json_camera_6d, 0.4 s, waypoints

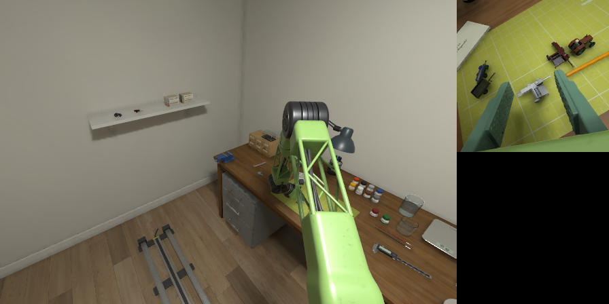R 431 259 1163, 72 40 57, 32 53 -78, 57. Base. Camera 906, 0 -85 -53
{"arm": {"position": [0.431, 0.259, 1.163], "rotation": [0.619, -0.744, -0.252, 0.324, 0.535, -0.780], "gripper": 0.057}, "base": [0.000, 0.000, 0.000]}

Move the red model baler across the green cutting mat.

{"arm": {"position": [0.458, 0.257, 1.161], "rotation": [0.703, -0.528, -0.476, -0.113, 0.578, -0.808], "gripper": 0.057}, "base": [0.000, 0.000, 0.000]}
